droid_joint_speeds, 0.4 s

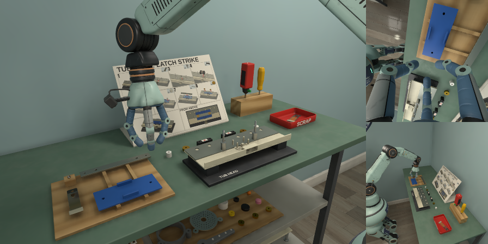R joints -28 35 81 5 66 42, 459 285 138, -18 5 -98, 95 -27 -18, 40, tips 0 -28 147, 24 14 146, -25 14 147. Torso joints 305. Base. Camera -74 471 422, 82 -43 -39, -48 -88 -4

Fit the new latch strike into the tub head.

[-0.42, 0.42, -0.75, -0.01, 0.36, 0.07, 0.72, 0.000, 0.000, 0.000, 0.000, 0.000, 0.000, 0.000, 0.000, 0.000, 0.000, 0.000, 0.000, 0.000]
